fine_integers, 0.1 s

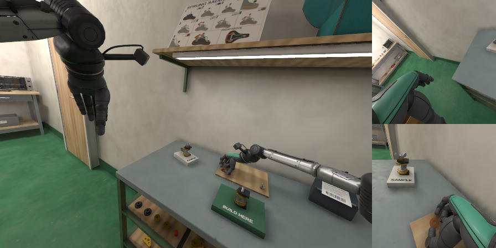R 548 -558 871, 14 38 -91, 94 -35 0, 17, tips 17 24 106, 17 70 108, 6 43 74, -10 40 66, -21 39 60. L 564 -28 1164, 0 0 -100, -100 0 0, 96, tips 15 12 123, 21 -106 124, 4 -106 125, -13 -107 122, -28 -104 102. Base. Camera 174 -49 1278, 81 -52 -27, -51 -85 10
54802,-55760,87062,-23533,-16308,-4991,1729,1654,2423,10638,1723,6959,10793,636,4345,7420,-996,4005,6617,-2085,3936,5962,56351,-2804,116407,22215,-22208,-14,9600,1511,1199,12309,2107,-10568,12422,400,-10623,12529,-1251,-10687,12156,-2813,-10440,10220,0,0,0

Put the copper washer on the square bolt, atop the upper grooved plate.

54739,-55724,86613,-23543,-16311,-4986,1747,1658,2414,10639,1691,7054,10766,639,4344,7409,-1000,4008,6602,-2058,3938,5967,56320,-2784,116427,22217,-22209,-7,9600,1511,1199,12309,2107,-10569,12422,400,-10623,12529,-1251,-10687,12156,-2813,-10440,10220,2,-5,-2
